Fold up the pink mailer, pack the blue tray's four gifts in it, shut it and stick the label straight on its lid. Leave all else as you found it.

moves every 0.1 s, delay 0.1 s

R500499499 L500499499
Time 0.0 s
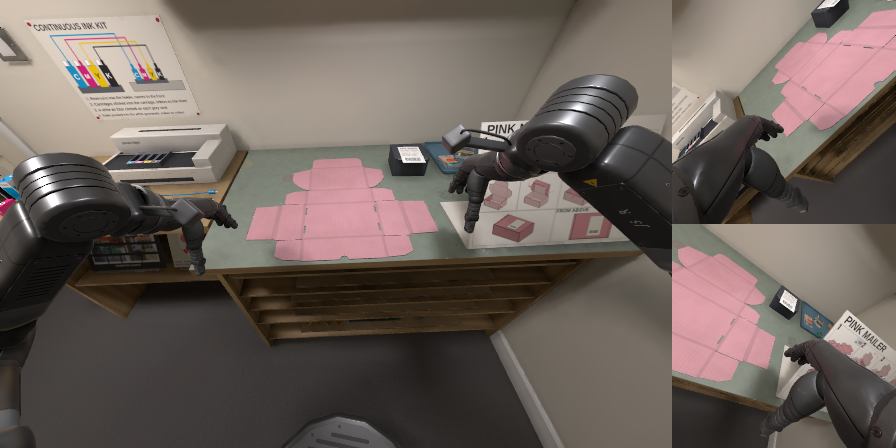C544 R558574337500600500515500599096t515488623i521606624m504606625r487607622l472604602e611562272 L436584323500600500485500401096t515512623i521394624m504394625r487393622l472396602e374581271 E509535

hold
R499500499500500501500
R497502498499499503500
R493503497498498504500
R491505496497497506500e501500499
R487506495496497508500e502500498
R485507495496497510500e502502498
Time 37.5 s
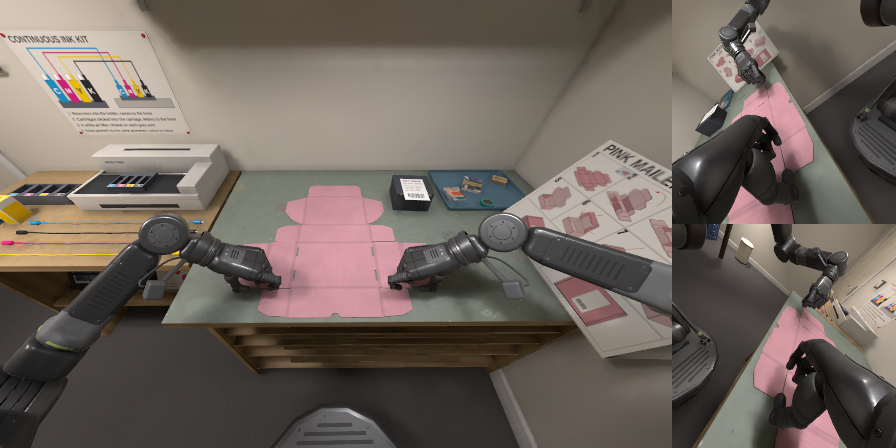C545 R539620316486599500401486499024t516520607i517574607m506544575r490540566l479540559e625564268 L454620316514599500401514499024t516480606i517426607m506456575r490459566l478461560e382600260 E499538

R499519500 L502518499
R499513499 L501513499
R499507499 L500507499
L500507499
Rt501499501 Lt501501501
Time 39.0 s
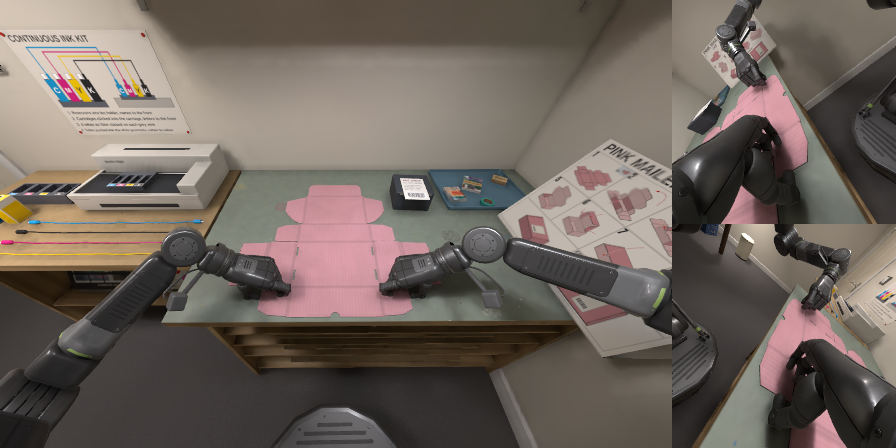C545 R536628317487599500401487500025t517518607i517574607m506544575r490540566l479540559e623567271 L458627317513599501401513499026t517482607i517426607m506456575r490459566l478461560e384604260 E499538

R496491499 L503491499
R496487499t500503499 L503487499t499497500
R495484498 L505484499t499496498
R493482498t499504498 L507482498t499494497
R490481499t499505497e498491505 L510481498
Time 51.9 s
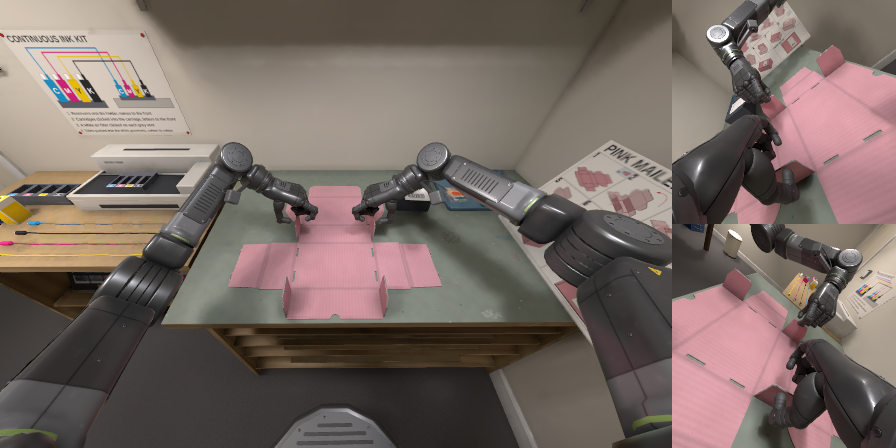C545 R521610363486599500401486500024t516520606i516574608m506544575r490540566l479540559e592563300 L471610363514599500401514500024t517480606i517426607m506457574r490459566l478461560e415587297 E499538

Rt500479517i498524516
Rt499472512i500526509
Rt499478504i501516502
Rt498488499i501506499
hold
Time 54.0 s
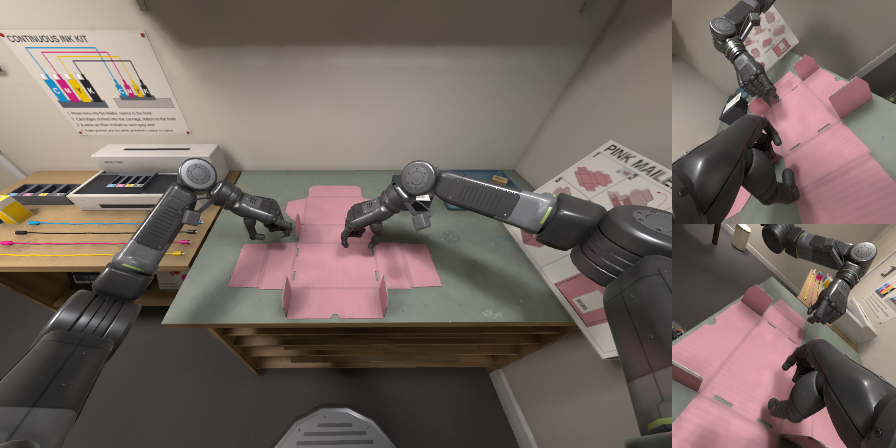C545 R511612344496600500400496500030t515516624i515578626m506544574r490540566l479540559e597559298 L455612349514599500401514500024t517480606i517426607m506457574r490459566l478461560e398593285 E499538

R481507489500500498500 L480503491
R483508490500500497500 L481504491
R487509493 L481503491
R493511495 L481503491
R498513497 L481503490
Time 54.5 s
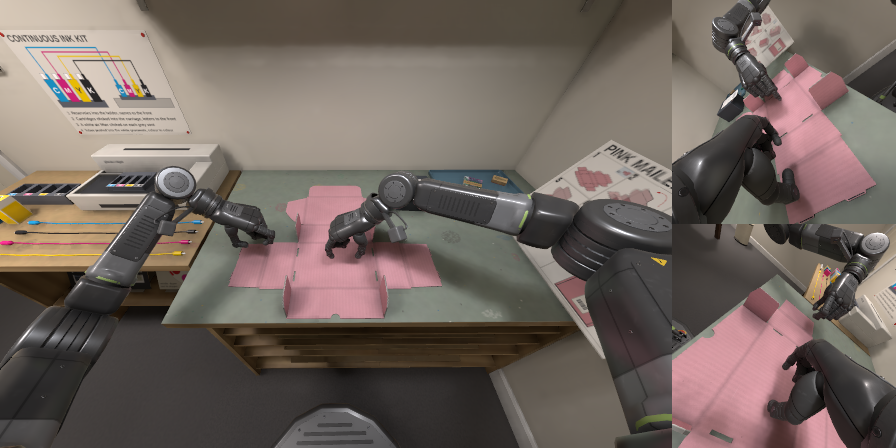C545 R502616340500600500400500500034t515513624i515580626m506544574r490540566l479540559e591559301 L445614344514599500401514499024t517480606i517426607m506457574r490459566l478461560e392594279 E499538

R500513499 L481505491
R501512499 L482508493
R501511499e498503501 L484512494
R501511499 L488516496
R501511500i500501500 L491516498
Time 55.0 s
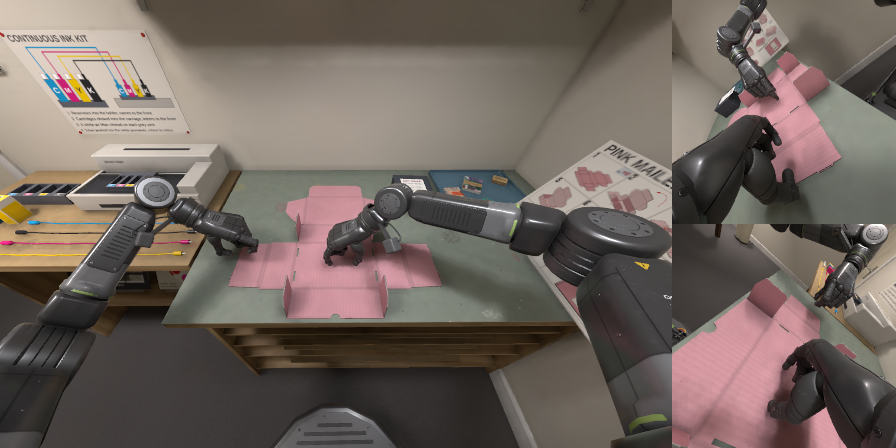C545 R502623339500600499400500500033t515513624i515580626m506544574r490540566l479540559e590562302 L435618341514599500401514500024t517480606i517426607m506457574r490459566l478461560e387595273 E499538

R502511499 L495511500
Ri499503500
Rt500501501
Ri499504500
hold
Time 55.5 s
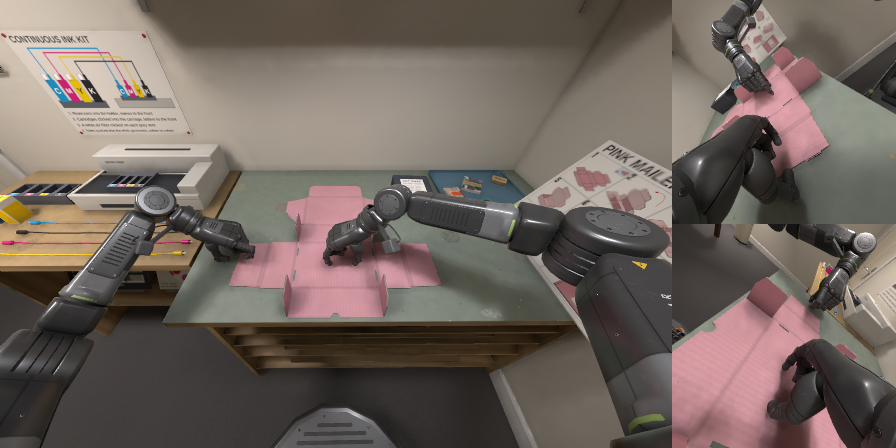C544 R501623340499600500400499499034t515512624i516579625m506544574r490540566l479540559e590563303 L432623341514599500401514500024t517480606i517426607m506457574r490459566l478461560e387596272 E499538

Ri499504500
Ri498505500
L501499502
hold
Ri499505500
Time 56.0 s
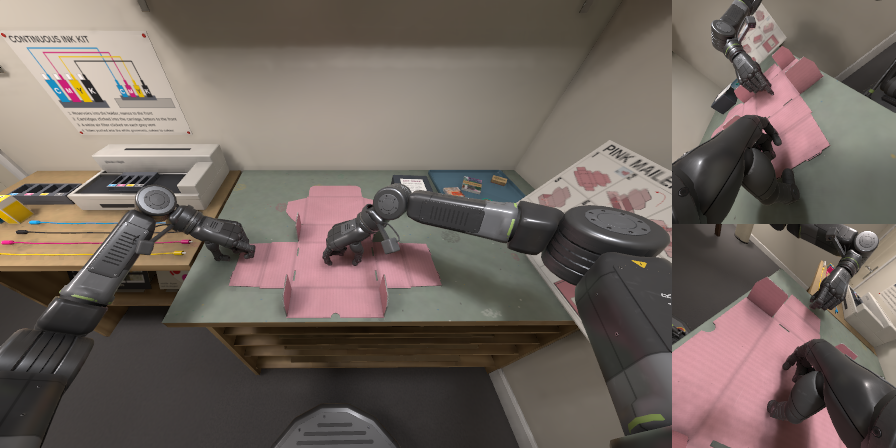C544 R501623340500600500400500499034t515513624i515580625m506544574r490540566l479540559e590562303 L433623341514599500401514500024t517480606i517426607m506457574r490459566l478461560e387596272 E499538

hold
Ri499505501
hold
R502512499 L501504500
L502511501
R502512499 L503515501
Ri500506500 L503513501
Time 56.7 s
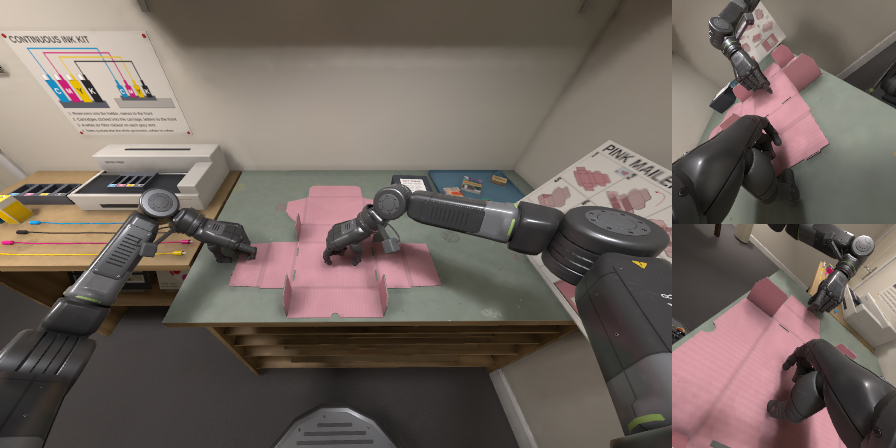C544 R501623340500600500400500499034t515513625i515580626m506544574r490540566l479540559e590562303 L433626342514599500401514500024t517480606i517426607m506457574r490459566l478461560e387597272 E499538

L504508500
L506503500
Rt499500500 L509503500
Ri499507500 L511503500
L510501500t500501501
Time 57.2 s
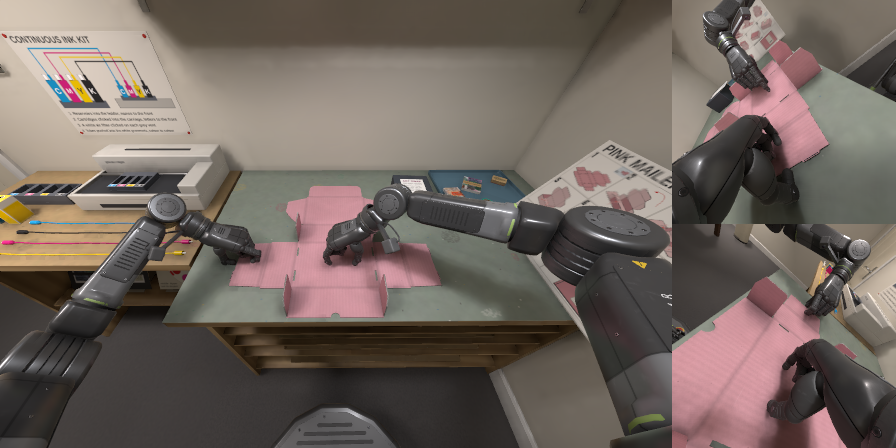C544 R501623340500600500400500500034t515513625i515580625m506544574r490540566l479540559e590562303 L435628342513599501401513499023t516480606i517426607m506457574r490459566l478461560e389598272 E499538

L508499500
L507497500
Rt499501500 L507495500t500498500
L507492500t500497499
Ri499508500 L506490500t500495498
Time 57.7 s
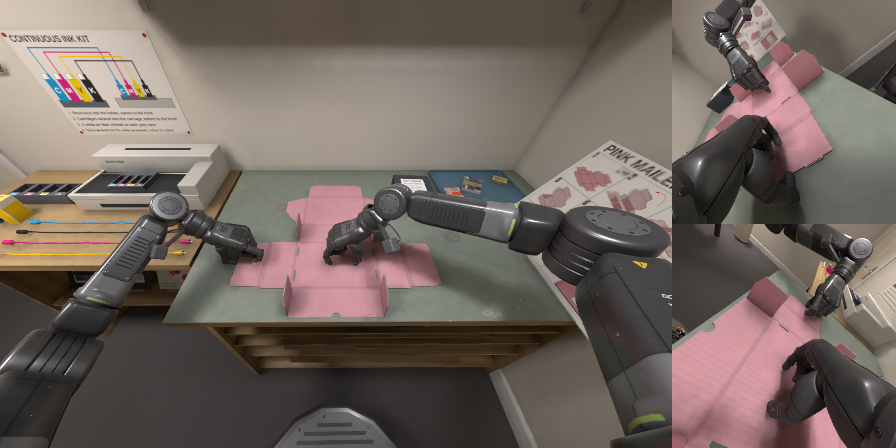C544 R501623340500600500400500500034t515512624i515579625m506544574r490540566l479540559e590562303 L437627341513599500401513499028t516484608i517426607m506457574r490459566l478461560e389598273 E499538

Ri499509500 L507488500
L507487500t500493497
Rt498502500 L508487500t500492496
L509487500499500498500t501492496
Ri499509500 L510487500499500494500t500492496
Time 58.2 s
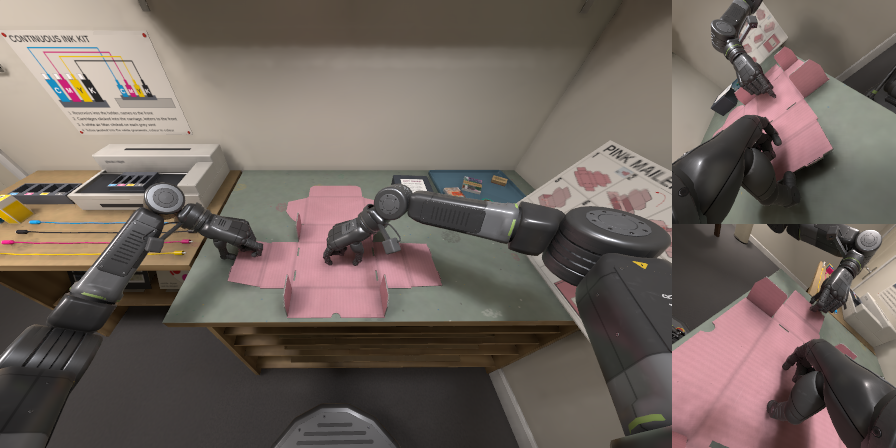C544 R502623340500600500400500500034t515512624i515580625m506544574r490540566l479540559e591563303 L438621342513599500401513499026t517483607i517426607m506457574r490459566l478461560e389597274 E499538

Ri499510500 L512487500500501489500t500493497e500501499
L513487499500501486500
L515489499500500484500
Ri500510500 L515493500499500485500
L514496500499501488500t501498500
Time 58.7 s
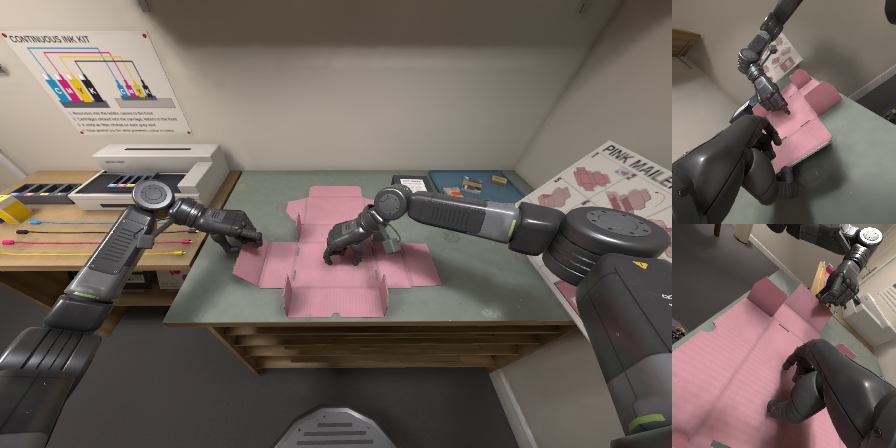C544 R502623340499600500400499500034t515513624i515581625m506544574r490540566l479540559e590563303 L442613342533594501406533499020t516476604i517426607m506457574r490459566l478461560e389597274 E499538

L515497500499501495500t501500501
L518497501500500505500t501502502
L519496501500500511500t500503503
L515495500499500511500t500504503
Ri500507500 L512492500499500509500t499504503
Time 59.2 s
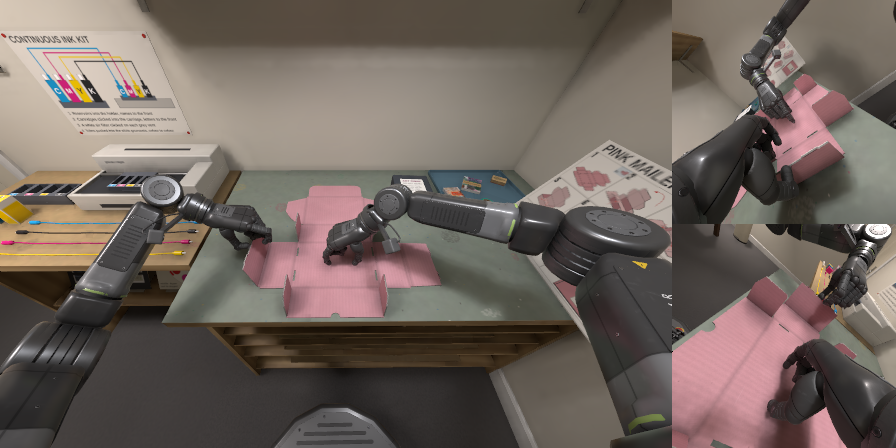C544 R501623340500600500400500500035t515513624i515583625m506544574r490540566l479540559e590562303 L449610342531595501405531499020t517477604i517426607m506457574r490459566l478461560e391597276 E499538

Ri500506500 L514488500500500508500t500503502
Rt498500500i500505500 L518484501500500508500
L522482500500500509500
L525482500500500510500
Ri499504500 L527485500500500512500
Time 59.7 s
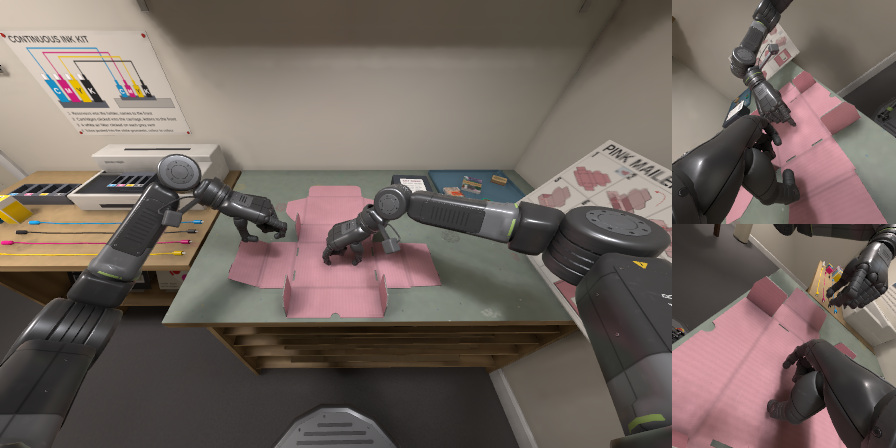C544 R501623340499600500400499500035t516513624i515583625m506544574r490540566l479540559e590562302 L457603342515599500401515499024t517480607i517426607m506457574r490459566l478461560e394593283 E499538

Rt497500501 L529488501500500514500
Ri499504500 L530491500500500514500
Ri499503500 L530494500500500514500
Rt499503500i500497500 L531497500500501513500
Rt500510499i501490500m500500498r500501498l500500498 L528499501500500511500
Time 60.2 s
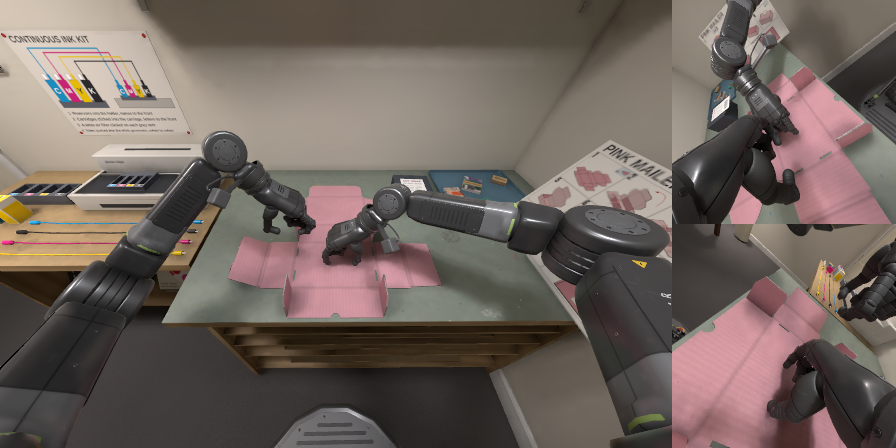C544 R501623340500600500400500500036t515513625i515584625m506544574r490540566l479540559e590562303 L471598342490600500400490499024t517480607i517426607m506457574r490459566l478461560e405585295 E499538

Rt501517498i502483499m500500497r500500497 L524501501500500509500
Rt501518497i502481498m500500497l501500497 L506501500500500504500
Ri502483498m500500497r500500497 L481498499500500497500
Rt500508499i501492499m500500497r500500497l501501498 L461498500501500491500
Rt499502500i500502500m500500497l500500498 L454503499500500488500
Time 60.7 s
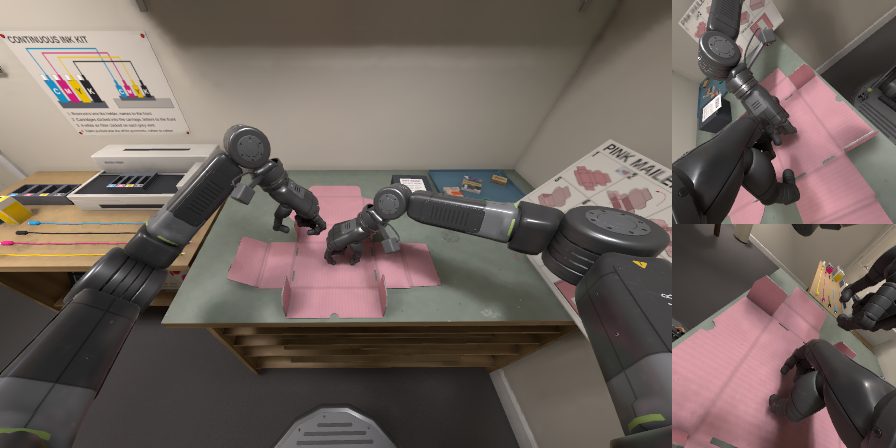C545 R501624340500600500400500500020t516521623i516569624m506544570r490540562l479540556e589562302 L472598342484599500401484499024t517480607i517426607m506457574r490459566l478461560e410582298 E499538

Rt499499501i499505501m500500497r500500497l500500498 L455508499500500488500
Rt499498501i499508501m500500497r500501498l500500498 L459512500500500488500
Rt499497501i499509502m500500499l500501499 L465505494501500489500
Rt499496501m500500501r500501501l500500501 L471490483502500491500
Ri499509502m500500503r500501502 L487482472503500493500
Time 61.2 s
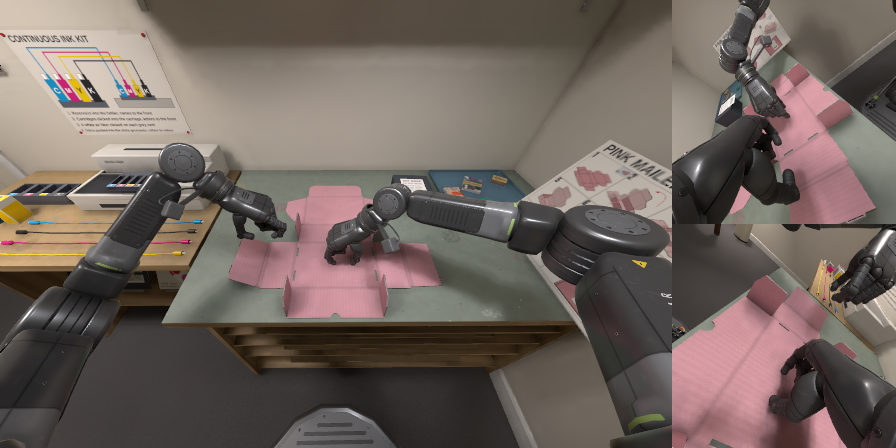C545 R501624340500600500400500500022t516519624i516569624m506544566r490541559l478540553e590562302 L453601340505600501400505499024t517480607i517426607m506457574r490459566l478461560e394588285 E499538

Rt499496501i499510501m500500503r500500503l501499502 L509489463502500494500
Rm500500503l501499502 L526497459502500495500
Rt499496501m500500503r500500502l501500502 L532499457502500495500e492511482
Rr500500502l500500502 L533499457502499494500
Rm500500502 L533500458502499494500
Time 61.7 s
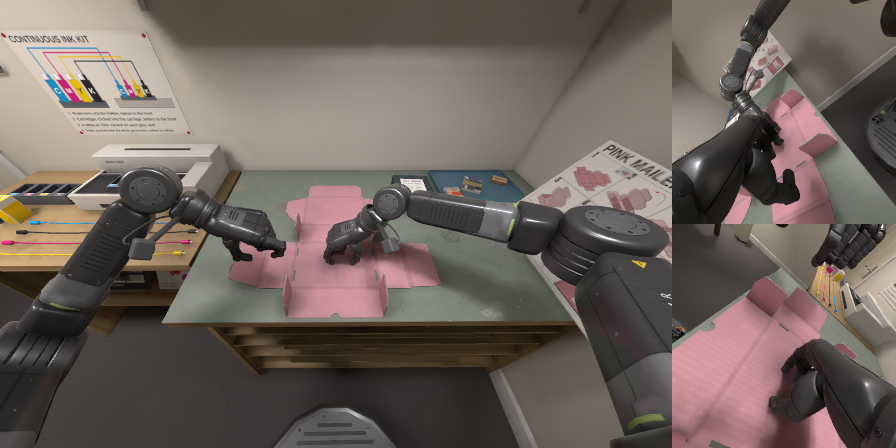C544 R501624340500600500400500500025t516518624i515574625m506544571r490541563l479540557e590562303 L461597320515599507401515499024t517480607i517426607m506457574r490459566l478461560e386593274 E499538

Ri500506501 L525500467502500495500
Rt500496500r500500501l500500501 L513499483
Rm500500501
L501500501
hold
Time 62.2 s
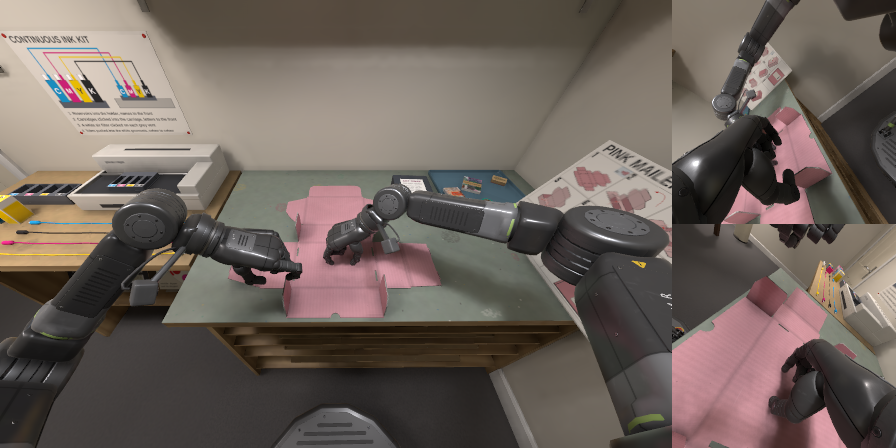C544 R501624340500600500400500500026t516518624i515574625m506544573r490541564l478539558e590562303 L469597310520597509402521499024t517480607i517426607m506457574r490459566l478461560e385596269 E499538

hold
hold
Rt499496501 L500500500
L500501501
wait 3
L484502515499500500500
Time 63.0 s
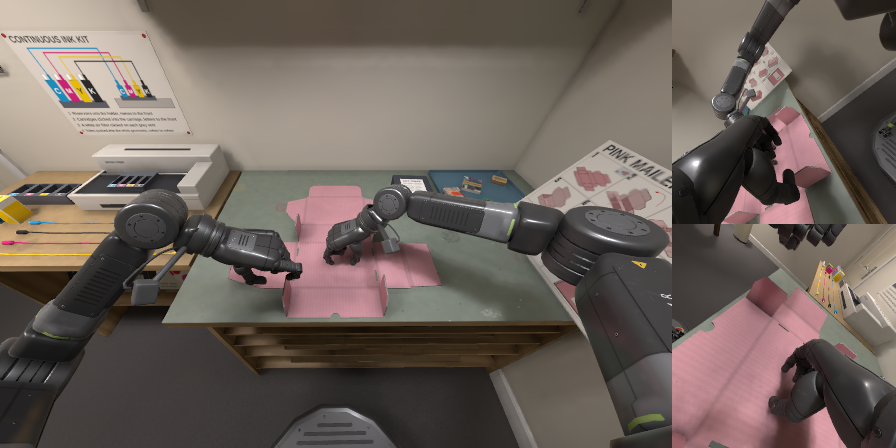C544 R501624340500600500400500500026t516518624i516574625m506544573r490541564l478539558e590562303 L469597310521597509402521500024t517480607i517426607m506457574r490459566l478461560e385597269 E499538

L468504530498500500500
L460505538497500500500
L460505538497501500500
L460505538497501500500
L460505538497501501500
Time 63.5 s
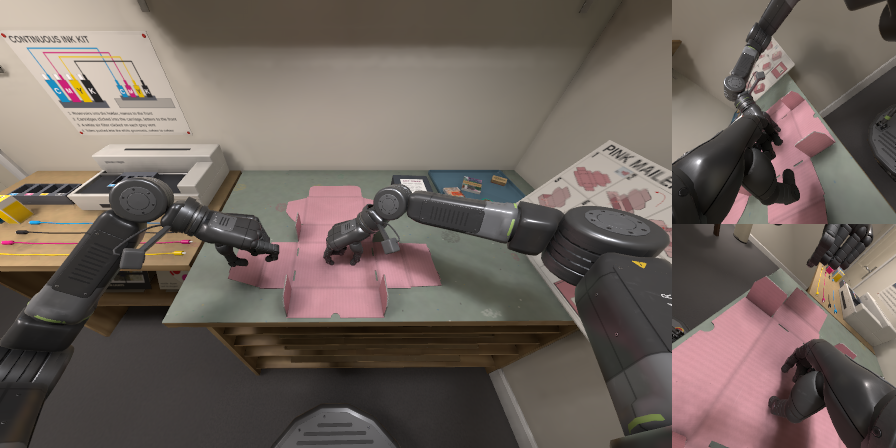C544 R501624340500600500400500500026t516518624i515574625m506544573r490541564l478539558e590562303 L454599323521598505402521499024t517480607i517426607m506457574r490459566l478461560e383594269 E499538

L460506538497500501500
L463510536498500501500
L476526524499500501500
L489543512
L497553504500500501500
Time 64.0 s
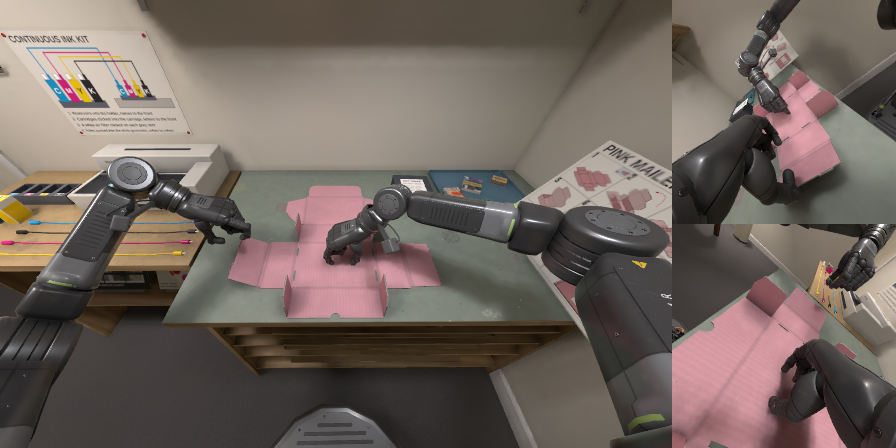C544 R501624340500600500400500500026t516518624i516574625m506544573r490541564l478539558e590562302 L436605341521598500402521499024t517480607i517426607m506457574r490459566l478461560e386591275 E499538

L501551501
L511529499
L519504499500500500500
L523484500500500497500
L522475501500500494500
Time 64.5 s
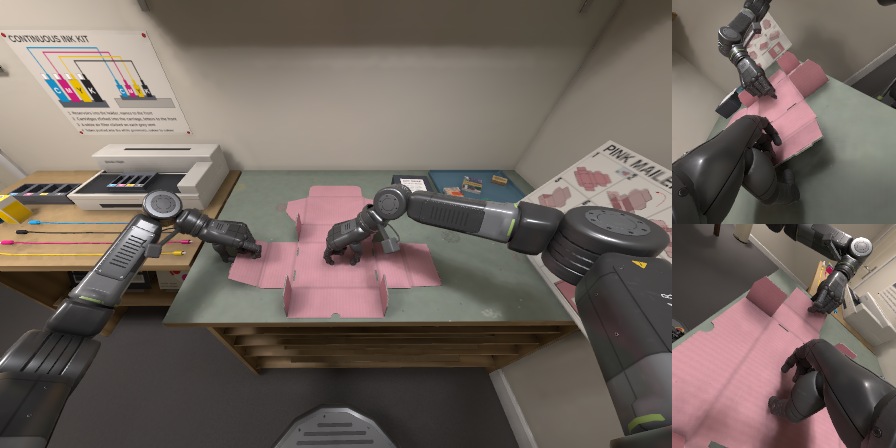C544 R501623340500600500400500500026t516518624i516574625m506544573r490541564l478539558e590562303 L438624341521598500402521499024t517480607i517426607m506457574r490459566l478461560e389598273 E499538

L521471500500500492500
L520471500500500492500t499500499
L516478500500500498500t499499499
L512485500500500505500
L512486500500500508500
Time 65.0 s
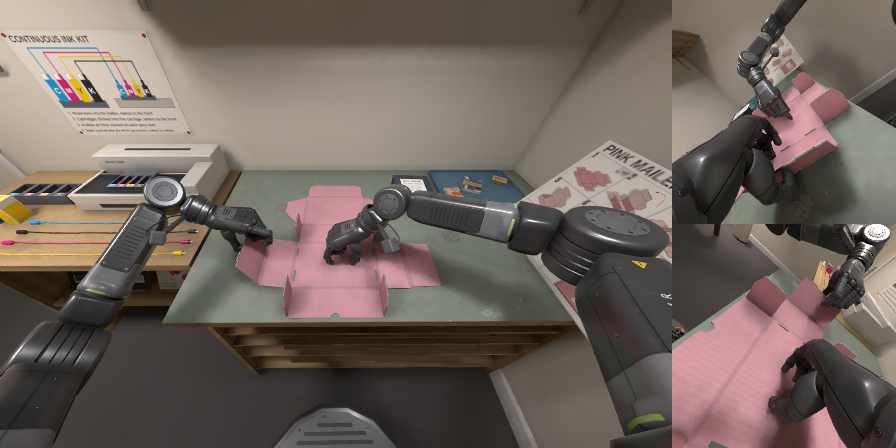C544 R501624340500600500400500500026t516518624i516574625m506544573r490541564l478539558e590562303 L449611342531595500405531499024t517481606i517426607m506457574r490459566l478461560e391597276 E499538

L516484500500500508500
L520482500500500509500
L524482500500500510500
L526484500500500512500
L530487500500500513500
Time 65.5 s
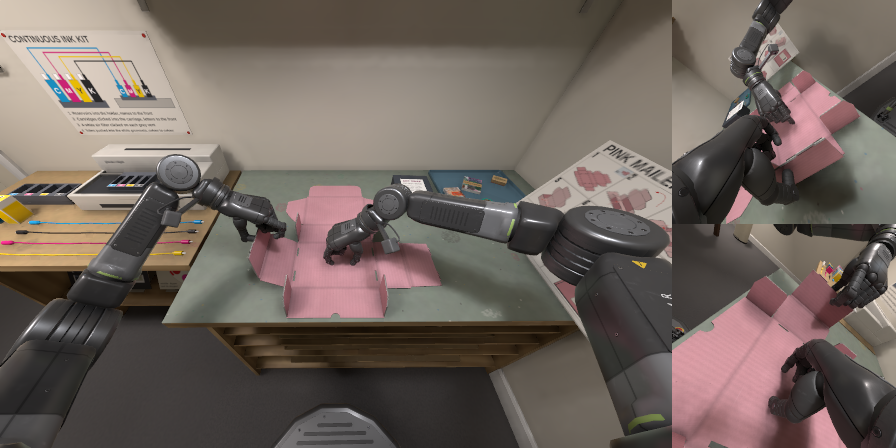C544 R501624340500600500400500500026t516518624i516574625m506544573r490541564l478539558e590562303 L456603342515599500401515499024t516480606i517426607m506457574r490459566l478461560e395592284 E499538

L530490500500500514500
L530492500500500514500
L531495500500500514500
L531498500500500512500
L526500500500500510500
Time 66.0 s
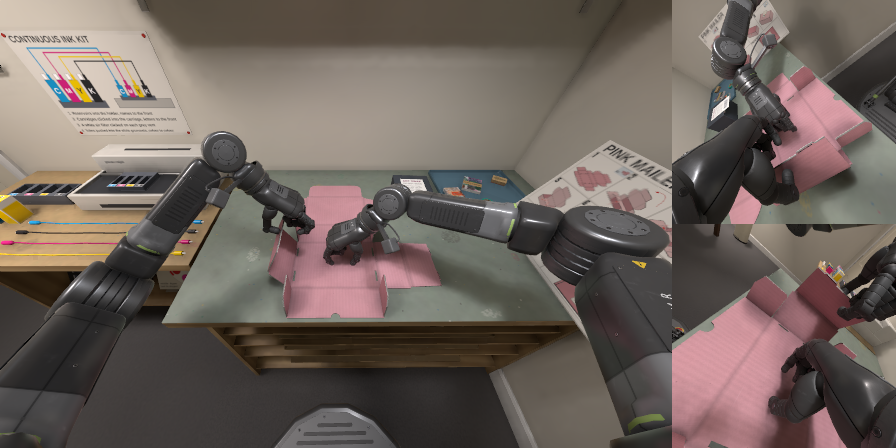C544 R501624340500600500400500500026t516518624i516574625m506544573r490541564l478539558e590562303 L471599342490600499400490499024t516480606i517426607m506457574r490459566l478461560e406584295 E499538

L518501500500500507500
L494499500501500500500t501500500
L470498500501500494500e473503487
L456501499500500490500
L454506499500500488500
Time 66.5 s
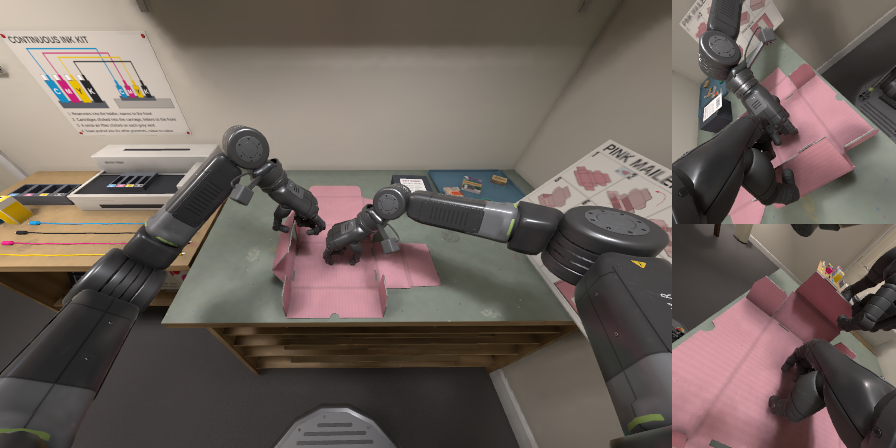C545 R501623340499600500400499500025t516519624i516575625m506544573r490541564l478539558e589562302 L472598342484599500401484499024t517480606i517426607m506457574r490459566l478461560e408582297 E499538

L458510499500500487500
L463510498500500488500
L468498489501500490500
L476484478502500493500t499500500
L498484467503500494500
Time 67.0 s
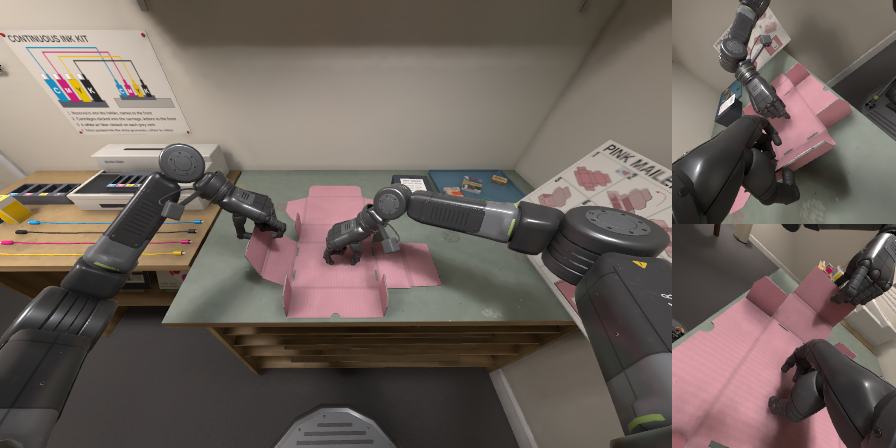C545 R501623340500600500400500500026t516518624i516574625m506544573r490541564l478539558e590562302 L452601340505600501400505499024t517480606i517426607m506457574r490459566l478461560e392588283 E499538

L520493461503500494500
L531499458502500495500
L533499457502500495500
L533499457502499494500
L530500461502499494500
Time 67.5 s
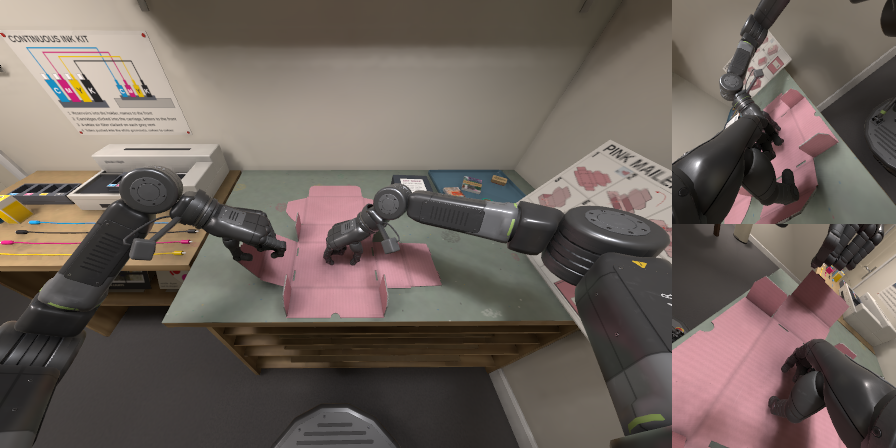C544 R501623340500600500400500500026t516518624i516574625m506544573r490541564l478539558e590562303 L461597320515599507401515500024t516480606i517426607m506457574r490459566l478461560e385593273 E499538

L519500475501500496500
L508500491
hold
hold
hold
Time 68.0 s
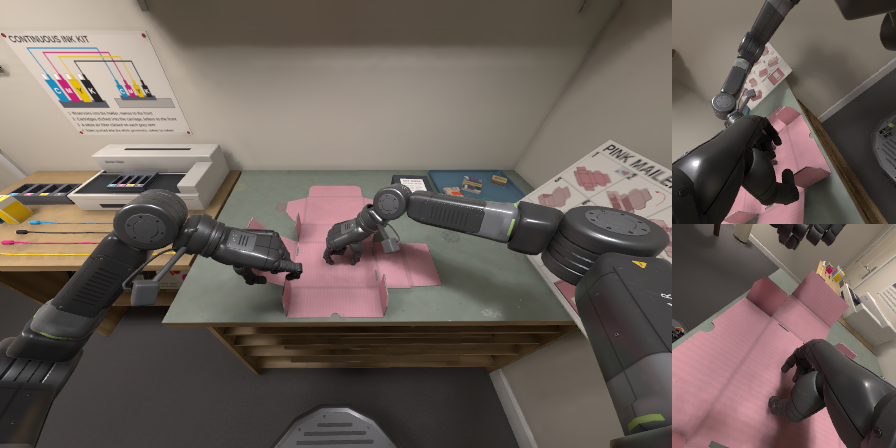C544 R501623340500600500400500500026t516518624i515574625m506544573r490541564l478539558e590562303 L469597310521597509402521499024t516480606i517426607m506457574r490459566l478461560e385596269 E499538

L509513492
L517528484
L521535480
L520536482
L514539489
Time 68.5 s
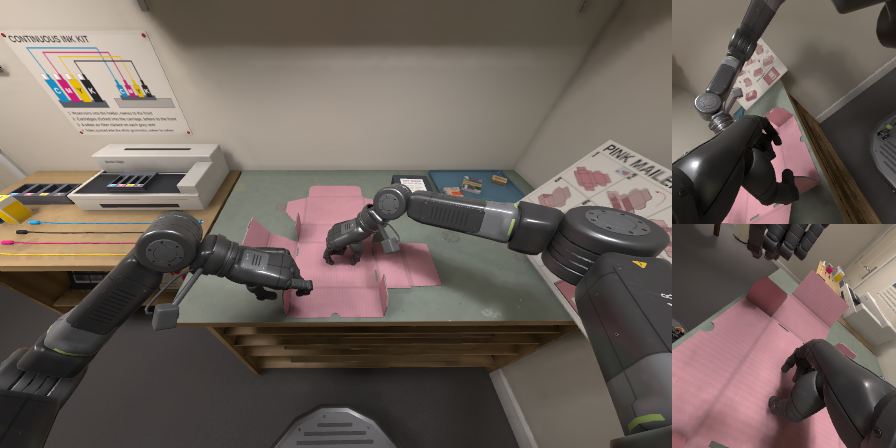C544 R501623340500600500400500500026t516518624i516574625m506544573r490541564l478539558e590562303 L475606304521598508402521499024t516480606i517426607m506457574r490459566l478461560e386601265 E499538

L508540497
L503526505
L501509510
L501496511
L501491510
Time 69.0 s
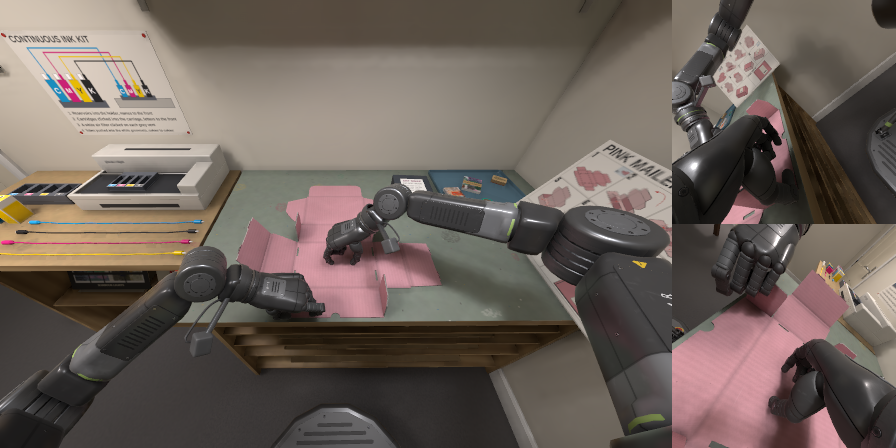C544 R501623340500600500400500500026t516518624i515574625m506544573r490541564l478539558e590562303 L479621303521597508402521499024t516480606i517426607m506457574r490459566l478461560e388607260 E499538

L501490510
L501489512t499500500
L501488515
L501487518t497500500
L500487520t496500500
